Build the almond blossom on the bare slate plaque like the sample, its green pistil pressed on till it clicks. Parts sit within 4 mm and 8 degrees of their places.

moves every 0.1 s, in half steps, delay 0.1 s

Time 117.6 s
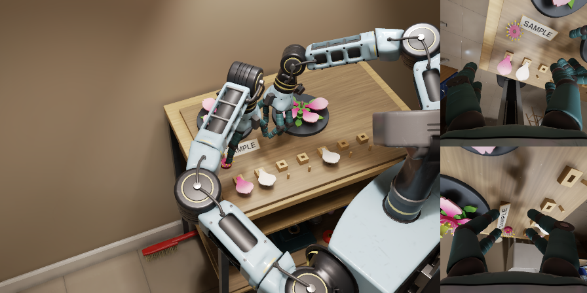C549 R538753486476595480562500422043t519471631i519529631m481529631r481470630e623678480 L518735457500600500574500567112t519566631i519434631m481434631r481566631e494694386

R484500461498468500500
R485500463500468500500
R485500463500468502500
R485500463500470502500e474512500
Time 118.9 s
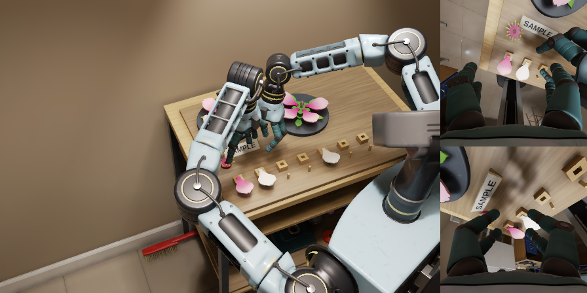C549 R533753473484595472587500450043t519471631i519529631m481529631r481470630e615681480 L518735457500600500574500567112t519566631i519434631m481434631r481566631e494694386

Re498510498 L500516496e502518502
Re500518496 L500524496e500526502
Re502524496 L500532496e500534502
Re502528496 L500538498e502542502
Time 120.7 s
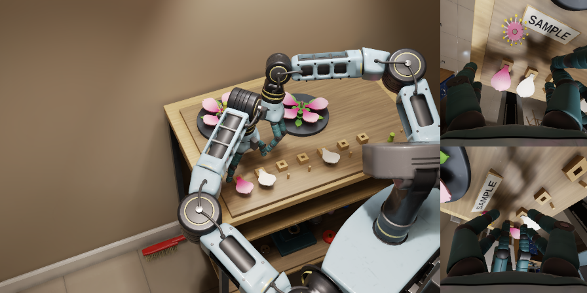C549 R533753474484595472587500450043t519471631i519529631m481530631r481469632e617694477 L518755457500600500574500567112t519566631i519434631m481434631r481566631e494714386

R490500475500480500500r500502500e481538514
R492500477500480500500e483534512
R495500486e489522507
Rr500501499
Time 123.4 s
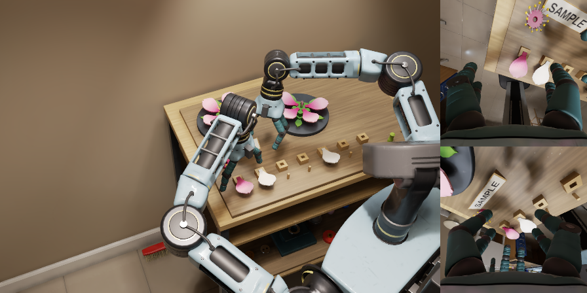C549 R534752475488594470593500463066t518459631i519541631m481541631r481460631e616698479 L514747443500600501574500567112t519566631i519434631m481434631r481566631e485709374

R504484502t500505500i500491500m500491500r500509500 L462438415e477454420
R502488500t500505500i500495500m500495500r500505500 L468442431e486462435
R502492500i500495500m500495500r500505500 L475450446
Rt500505500i500496500m500496500r500504500 L483466465
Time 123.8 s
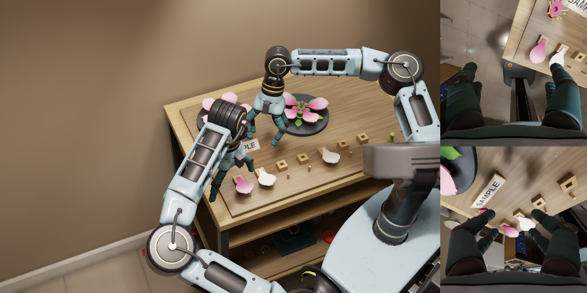C549 R534750476488595470593500463052t518466631i519534631m481534631r481467631e617697478 L507736428500600501574500567112t519566631i519434631m481434631r481566631e480700358

Rt500502500i500496500m500496500r500504500 L488478479e500484482
R502498498t500506500i500491499m500491499r500509499
Rt500502500i500497500m500497500r500503500 L499494494
Ri500501500m500501500r500499500
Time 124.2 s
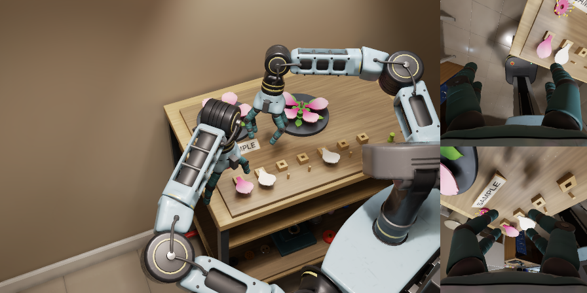C549 R534749476488595470593500463041t518470631i519528631m481528631r481473631e617697478 L504732424500600500574500567112t519566631i519434631m481434631r481566631e480698355

Rt500499500
hold
Ri500501500
hold
hold
R502500500 L502498498
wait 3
R504498500 B500501500
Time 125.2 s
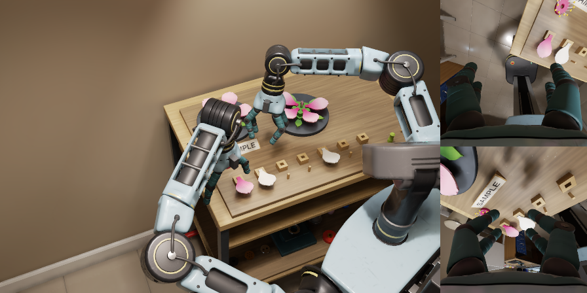C549 R534750476488595470593500463043t518470631i519530631m481530631r481470631e617697478 L505732424500600500574500567112t519566631i519434631m481434631r481566631e480698355

R508498501 B501502501
R510498501 B501503502
R512500503 B501504502
R514500505500502500500 B501505502
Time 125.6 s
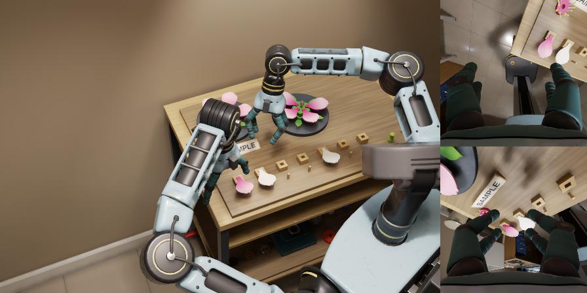C549 R534749476488594470593500464043t518470631i519530631m481530631r481470631e616697478 L504732424500600500574500568112t519566631i519434631m481434631r481566631e479698354

R519498508 B501507502
R523498510 B502508503
R525498510 B502508504
R527500512502502498500 B502509504
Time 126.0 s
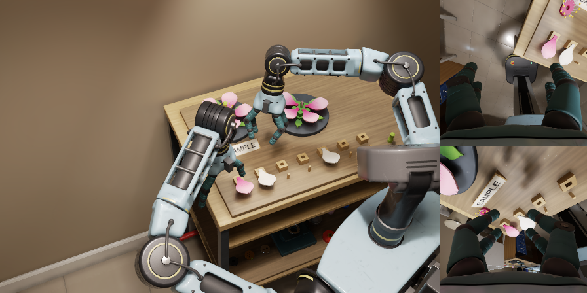C549 R534749476488594470593500463043t518470631i519530631m481530631r481470631e616697477 L501732422500600500573500568112t519566631i519434631m481434631r481566631e477698352

R531500515 L502500498 B502510504
R533498515500502500500 B503511505
R535498515500502500500 B503511506
R538498517500504500500 B503512506
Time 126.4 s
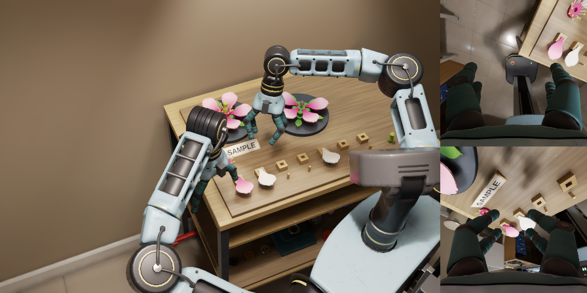C549 R534749476488595470593500464043t518470631i519530631m481530631r481470631e615697476 L496732418500600500572500569112t519566631i519434631m481434631r481566631e472698347

R540500518 B503513505
R542498520 B503514506
R544498520500502500500 B503515506
R546498522 B504515507
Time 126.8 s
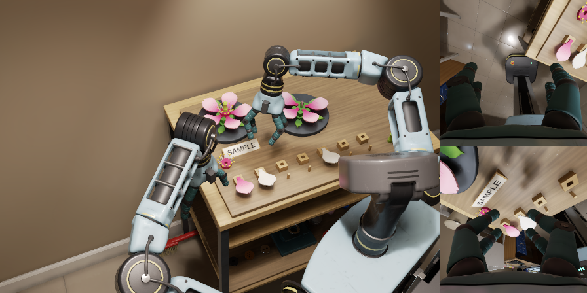C549 R533750476488595470593500463043t518470631i519530631m481530631r481470631e615698474 L491732414500600500571500570112t519566631i519434631m481434631r481566631e469698344

R546500522500504498500 B504515507
R548500524e536516503 B504516507
R548500524500504500500 B504517507
R550498524500504500500 B504517507
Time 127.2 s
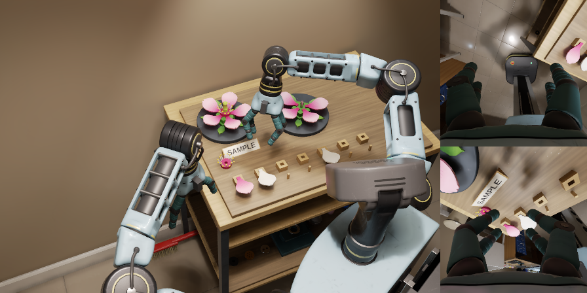C549 R533750476488595470593500464043t518470631i519530631m481530631r481470631e614699472 L484732408500600500570500572112t519566631i519434631m481434631r481566631e463698338

R550498524 B504516507
R552498525 B504517507
R552500525500504498500 B504517508
R550498524 B504517508
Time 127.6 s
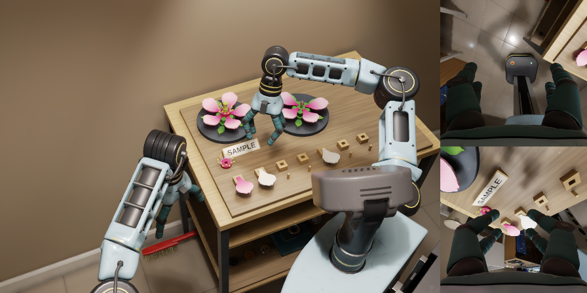C549 R533750475488594470593500464043t518470631i519530631m481530631r481470631e612702469 L477732402500600500568500573112t519566631i519434631m481434631r481566631e457698331

R550498524502504500500 B504517508
R552498525502504500500 B504517507
R552498525 B503517507
R550500524500504498500 B503516507
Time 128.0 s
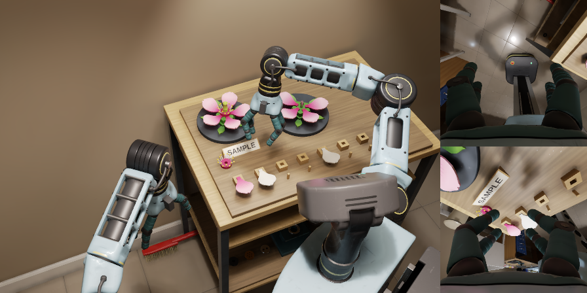C549 R532749475488595470593501464043t518470631i519530631m481530631r481470631e610705464 L469732396500600500566500575112t519566631i519434631m481434631r481566631e452698324

R548498522 B504516507
R548500522 B504516507
R546500524500502500500 B504515507
R546498522500504500500 B503515507
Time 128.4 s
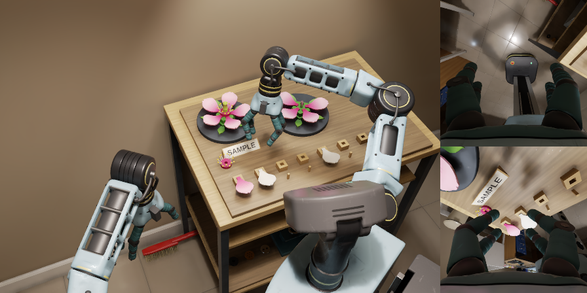C549 R532750475488595470593500464043t518470631i519530631m481530631r481470631e607708459 L461732389500600500565500576112t519566631i519434631m481434631r481566631e445698316

R544498520 B503514506
R542498518 B503514506
R540498518502502498500 B503513506
R538500519 B503512505
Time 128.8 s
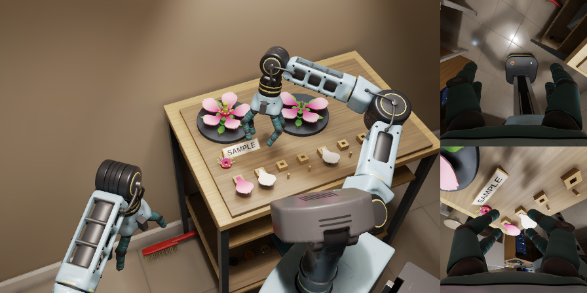C549 R532749475488594469593500464043t518470631i519530631m481530631r481470631e605711455 L456732383500600500563500578112t519566631i519434631m481434631r481566631e441698310

R536498517502502500500 B503511505
R533498515500502500500 B503510505
R531498513500502500500 B502510504
R527498512 B502509504
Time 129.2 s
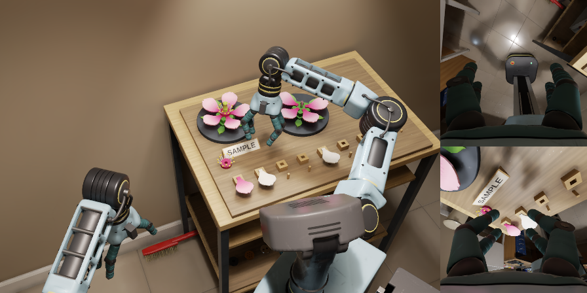C549 R532749475488595470593500464043t518470631i519530631m481530631r481470631e603713452 L451732379500600500562500578112t519566631i519434631m481434631r481566631e437698306

R525498510500502500500 B502508503
R521498508 B502507503
R519500508 B501506503
R516500505 B501505502
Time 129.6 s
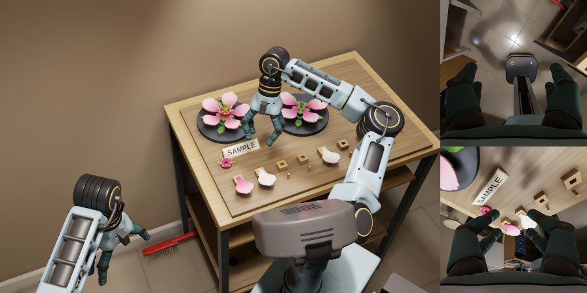C549 R532749475488594470593500464043t518470631i519530631m481530631r481470631e601714450 L448732376500600500561500579112t519566631i519434631m481434631r481566631e436698304

R514498503 B501504501
R510498501502502500500 B501502501
hold
hold
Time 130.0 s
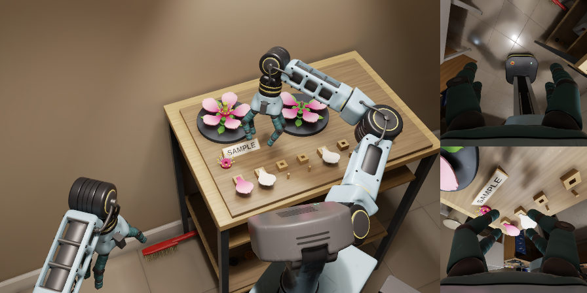C549 R532750475488595470593500464043t518470631i519530631m481530631r481470631e601716449 L447732375500600500561500579112t519566631i519434631m481434631r481566631e434698302

R502498500500500500500
hold
hold
R500498496
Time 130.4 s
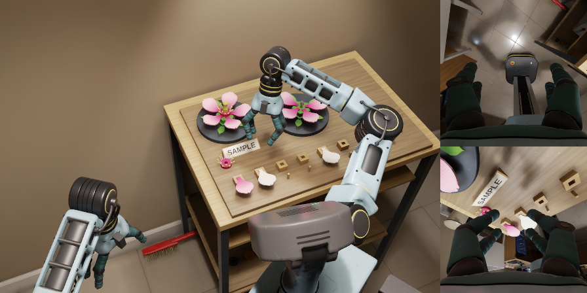C549 R533750475488595470593500464043t518470631i519530631m481530631r481470631e600715449 L447732375500600500561500579112t519566631i519434631m481434631r481566631e434698302

R497500488500494500500
R492502475500484500500
R482506451500468500500
R472508430500454500500
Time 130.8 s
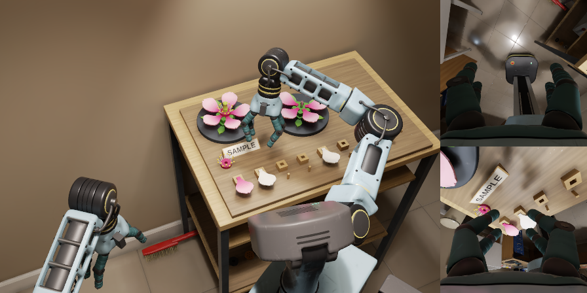C549 R532750473490595469595500469043t518470631i519530631m481530631r481470631e600715449 L447732375500600500561500579112t519566631i519434631m481434631r481566631e434698302

R461512403498434500500
R454516386498422500500
R453522384498422500500
R458524395498430500500
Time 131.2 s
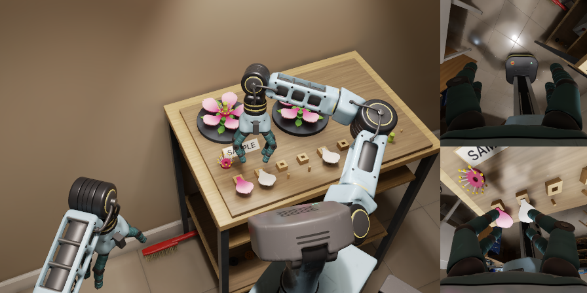C549 R524753455504595468599500513043t518470631i519530631m481530631r481470631e595710451 L447732375500600500561500579112t519566631i519434631m481434631r481566631e434698302

R471528420498448500500
R481530447498464500500
R492526473
R497520488
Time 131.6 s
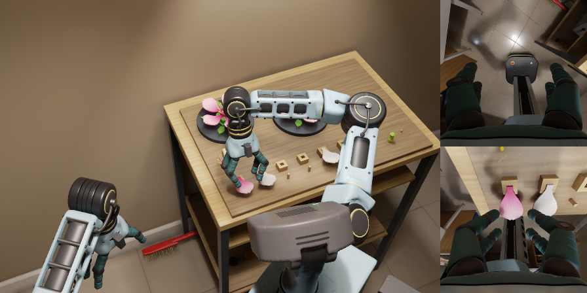C549 R521757445513594469593499536043t518470631i519530631m481530631r481470631e590707452 L447732375500600500561500579112t519566631i519434631m481434631r481566631e434698302

hold
hold
hold
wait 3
R498510500
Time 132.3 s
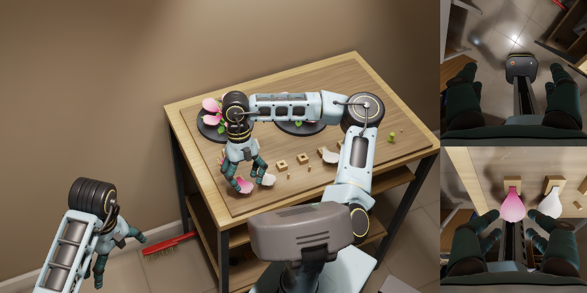C549 R520759444513594469593500538043t518470631i519530631m481530631r481470631e589707452 L447732375500600500561500579112t519566631i519434631m481434631r481566631e434698302

R496520500
R496530500
R498532500500500500500
R500526500
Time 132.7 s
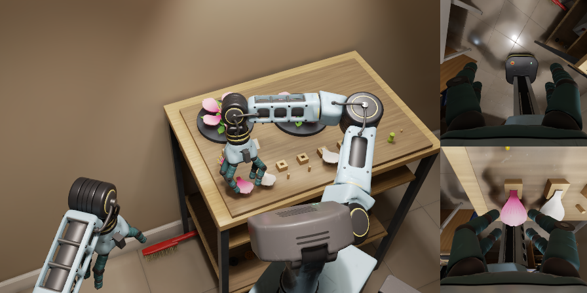C549 R520763444513594469593500538043t518470631i519530631m481530631r481470631e589708453 L447732375500600500561500579112t519566631i519434631m481434631r481566631e434698302

R502518498
R502508498
hold
hold
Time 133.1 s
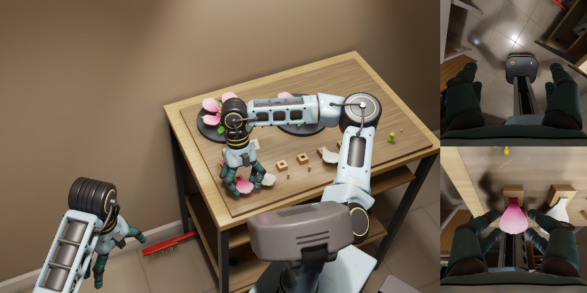C549 R520766445513594469593500538043t518470631i519530631m481530631r481470631e589708453 L447732375500600500561500579112t519566631i519434631m481434631r481566631e434698302

Rt500505500i500495500m500495500r500505500
hold
Rt500505500
Rt500505500i500496500m500499500r500501500
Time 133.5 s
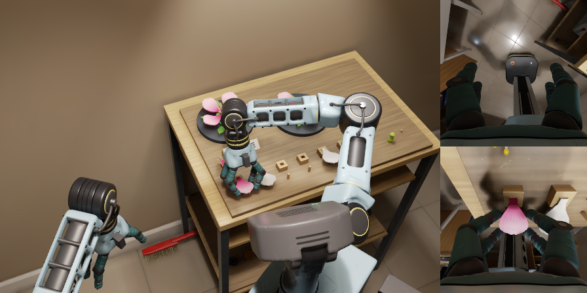C549 R520766445513594469593500538036t518474631i519526631m481527631r481473631e589708453 L447732375500600500561500579112t519566631i519434631m481434631r481566631e434698302

Rt500505500i500496500m500501500r500499500
Rt500501500i500499500m500499500r500501500
Rt500503499i500494499m500493499r500506499
Rt500505498i500490498m500488498r500510498
Rt500506498
Rm500491498
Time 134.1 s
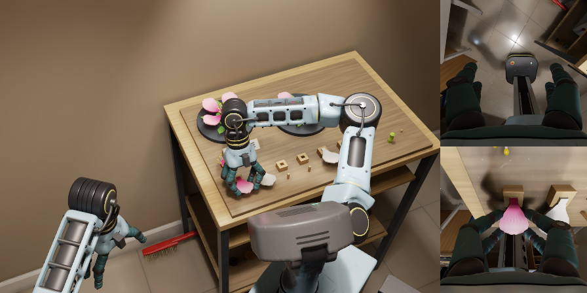C549 R520766445513594469593500538031t519477631i519524631m481525631r481475631e589708453 L447732375500600500561500579112t519566631i519434631m481434631r481566631e434698302

hold
hold
R502498496504500502500
R501492494510500505500
R501476494510500505500
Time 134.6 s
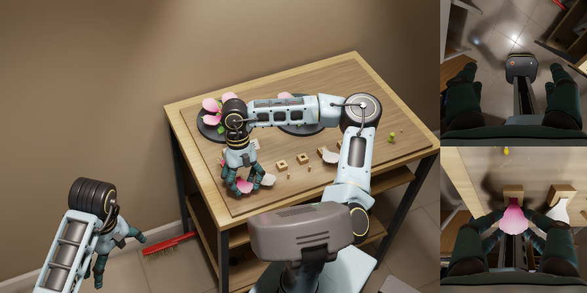C549 R520766444512595471593500538031t519477631i519524631m481525631r481476631e589709453 L447732375500600500561500579112t519566631i519434631m481434631r481566631e434698302

R502458498506502503500
R504434504502510500500
R511420513500520500500
R521422532500542500500
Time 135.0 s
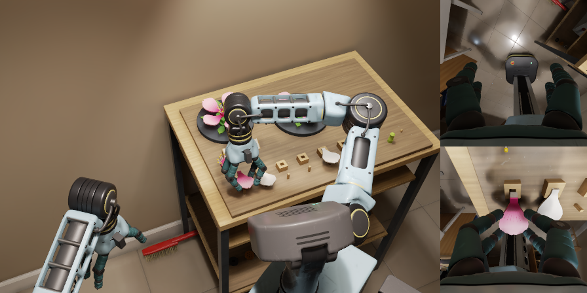C549 R520758445509596473594500535031t519477631i519524631m481525631r481476631e591708452 L447732375500600500561500579112t519566631i519434631m481434631r481566631e434698302

R533438549500562500500t500507498i500490497m500490497r500509498
R542464564498580498500t500508498i500488496m500488497r500511497
R547484570498590498500i500487496
R549496574498596498500
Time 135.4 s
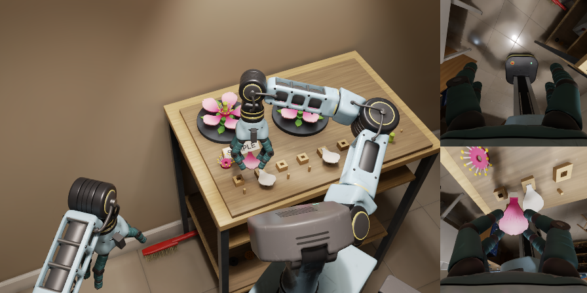C549 R526749455497596471600501491030t519477631i519523631m481524631r481476631e599712449 L447732375500600500561500579112t519566631i519434631m481434631r481566631e434698302

R549498574498596498500i500488496m500489497
R549500574498596498500
R549500574498596498500
R549502572500598500500
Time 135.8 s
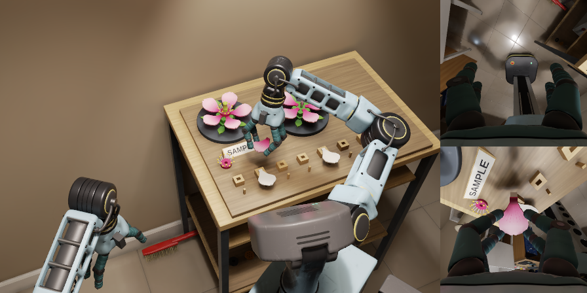C549 R534748469481595475579500439030t519477631i519523631m481524631r481477631e607722446 L447732375500600500561500579112t519566631i519434631m481434631r481566631e434698302

R549500574500598500500
R547500572500598500500e521536484
R547500574500598500500
R547500572500598500500
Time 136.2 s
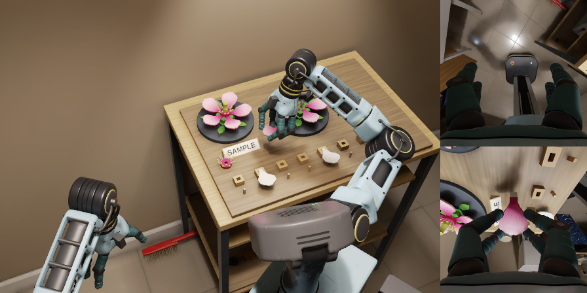C549 R542749482470595489533499405030t519477631i519523631m481524631r481477631e610730444 L447732375500600500561500579112t519566631i519434631m481434631r481566631e434698302

R547500572500598500500
R547500572502598500500
R547500574502598500500
R547498574502598500500
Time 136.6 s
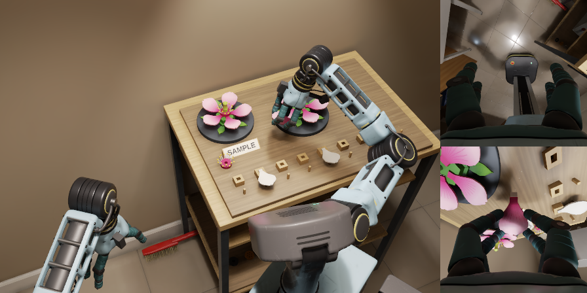C549 R549749495469595507476499403030t519477631i519523631m481524631r481477631e612733442 L447732375500600500561500579112t519566631i519434631m481434631r481566631e435698302

R545498574502598500500
R545498574502598500500
R545498572502598500500
R545498574504598500500
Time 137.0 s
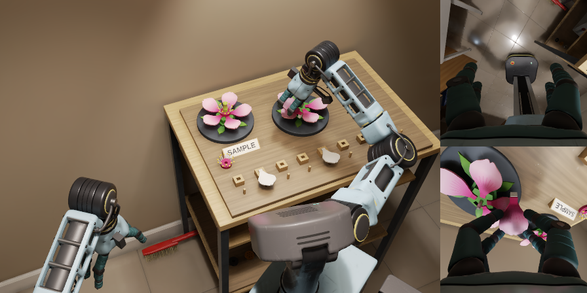C549 R557749509477595522427498432030t519477631i519523631m481524631r481477631e611732443 L447732375500600500561500579112t519566631i519434631m481434631r481566631e435698302

R543498574504598500500
R543500574504598500500
R543500572504598500500
R540506567504590500500
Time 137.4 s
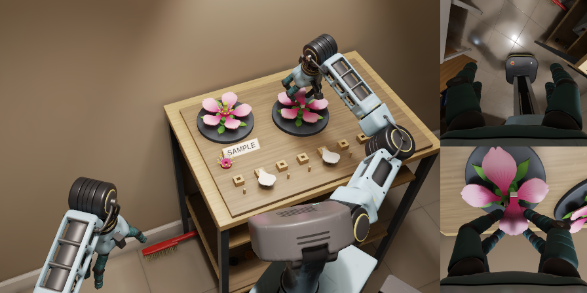C549 R564749520491595531403498476030t519477631i519523631m481524631r481477631e609728445 L447732375500600500561500579112t519566631i519434631m481434631r481566631e434698302

R535514559504578498500
R526524542504556498500
R516530525504534498500
R507526511
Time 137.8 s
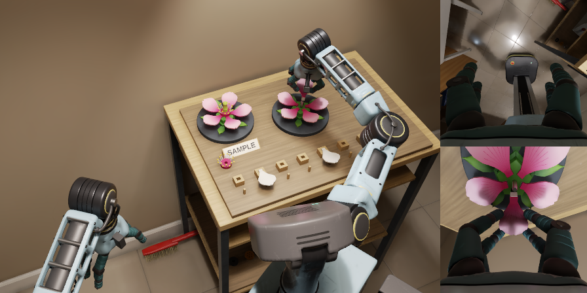C549 R570752530505594533402499519030t519477631i519523631m481524631r481477631e605720448 L447732375500600500561500579112t519566631i519434631m481434631r481566631e434698302

R502520504502506500500
R502510498
hold
hold
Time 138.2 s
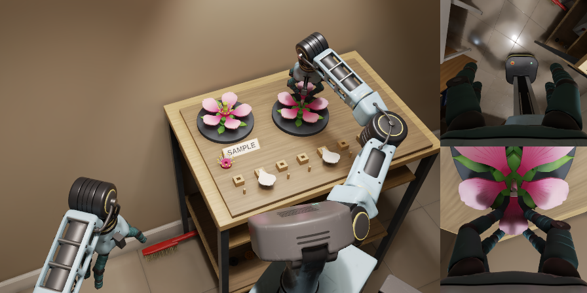C549 R570756531507594533403499523030t519477631i519523631m481524631r481477631e604720448 L447732375500600500561500579112t519566631i519434631m481434631r481566631e434698302

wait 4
R498496496
hold
hold
hold
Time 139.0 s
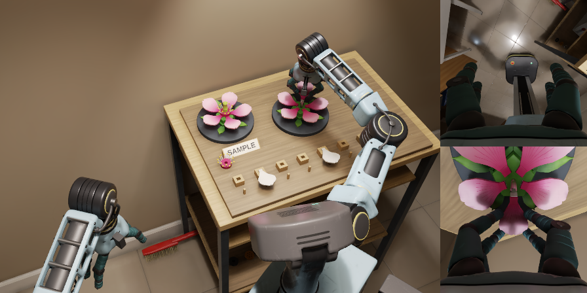C549 R570755531507594533403499523030t519477631i519523631m481524631r481477631e604720448 L447732375500600500561500579112t519566631i519434631m481434631r481566631e434698302

hold
R502502498496500500500t499508498i501488496m501489497r501510497
R500506500492500501500i501488496m501489497r501510497
R500512502490500501500i501488496m501489497r501510497
R500514500i501488496m501489497r501510497
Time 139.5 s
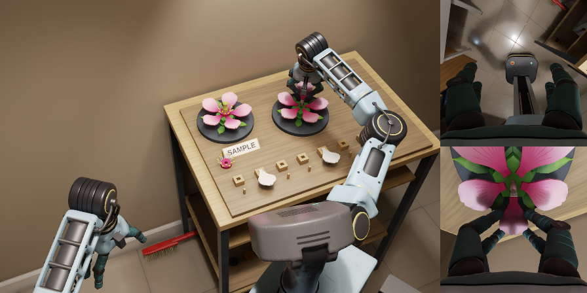C549 R570756531507595531403500523030t519477631i519523631m481524631r481477630e602718449 L447732375500600500561500579112t519566631i519434631m481434631r481566631e434698302

R502514498i501488496m501489497r501510497
R502510496i501488496m501489497r501510497
Ri501488497m501489497r501510498
Ri501488497m501489497r501510498
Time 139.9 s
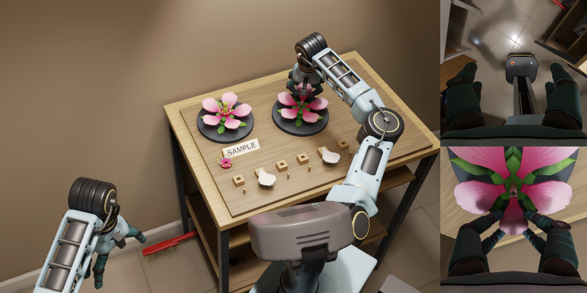C549 R570759531507596529403500523030t519477631i519524630m481524631r481477630e602718449 L447732375500600500561500579112t519566631i519434631m481434631r481566631e434698302

Ri501488497m501489497r501510498
Ri501488496m501489497r501510497
Ri501488496m501489497r501510497
Ri501488496m501489497r501510497
R500502498i501488496m501489497r501510497
R500508498i501488497m501489497r501510497
R500510498i501488497m501489497r501510497
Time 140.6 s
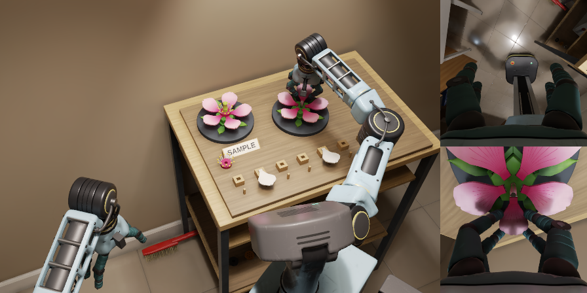C549 R570759532507596529403500523030t519477631i519523630m481524631r481477631e602718449 L447732375500600500561500579112t519566631i519434631m481434631r481566631e434698302

R500510496i501488497m501489497r501510497
R500506496t500504499i501494499m501495499r501505499
Rt501500500i500500499m500499500r500499500
Rt500498500i500502500m500502500r500498500
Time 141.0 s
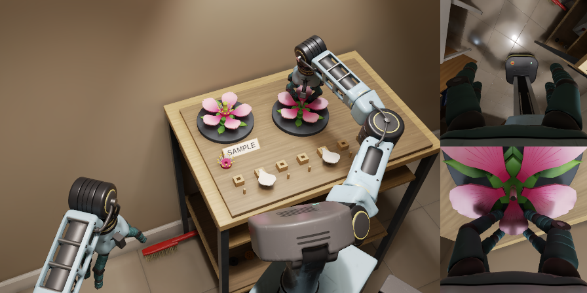C549 R570761532507596529403500523031t519476631i519524631m481524631r481476631e602718449 L447732375500600500561500579112t519566631i519434631m481434631r481566631e434698302

Rt500498500i500503500m500503500r500498500
Ri500502500
hold
Ri500499500
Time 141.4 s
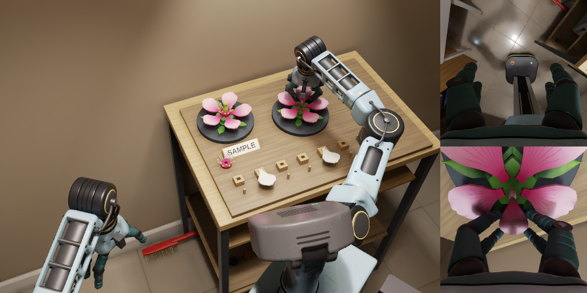C549 R570761532507596529403500523036t519474631i519526630m481527631r481474631e602718449 L447732375500600500561500579112t519566631i519434631m481434631r481566631e434698302

Ri500499500
hold
hold
R502486498
R500472496500498500500t500497500i500502500m500502500r500497500
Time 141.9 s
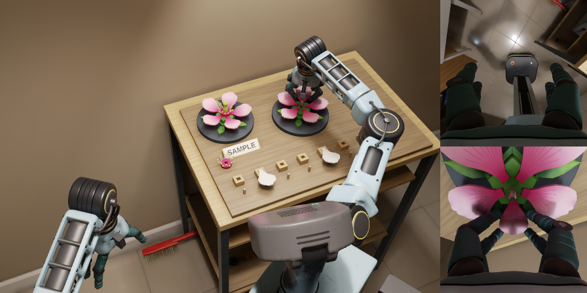C549 R570761532507596529403500523036t519474631i519526630m481527631r481474631e602718449 L447732375500600500561500579112t519566631i519434631m481434631r481566631e434698302

R497456492500492500500
R491450485498482500500t500497500i500503500m500502500r500497500
R477456472496462500500
R464468459494442501500m500501500
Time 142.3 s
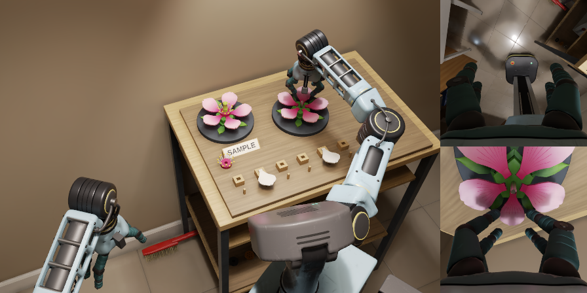C549 R568754530504596528401500513041t519471631i519528630m481529631r481471631e603717448 L447732375500600500561500579112t519566631i519434631m481434631r481566631e434698302

R451482448494424501500m500501500r500499500
R444492441492412499500t500499500i500501500
R442498439492406499500
R440500437492404497500
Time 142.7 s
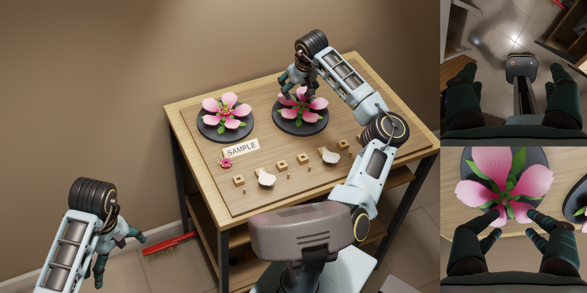C549 R560752522493597524404500472042t519470631i519529630m481529631r481471631e605720447 L447732375500600500561500579112t519566631i519434631m481434631r481566631e435698302

R440502437492404497500
R440502437493404495500
R440502437493404495500
R440502437493404493500
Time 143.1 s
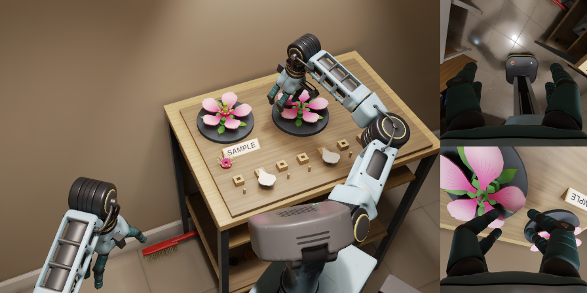C549 R549752510485598512440500420043t519470631i519529630m481530631r481470631e605720447 L447732375500600500561500579112t519566631i519434631m481434631r481566631e435698302

R438502437495404492500e479480512
R438502435497404492500
R438502435497404492500
R438502437499404492500
